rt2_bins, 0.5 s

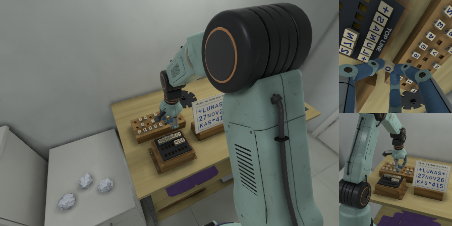R 489 -23 132, 10 0 -99, 99 1 10, 12, tips 0 -30 146, 6 2 146, -6 2 147. Base. Camera 45 177 705, 63 -28 -73, -41 -91 0

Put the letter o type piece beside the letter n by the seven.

0 69 150 118 128 128 126 239 128 128 128 128 128 128 128 128 128 128 128 128
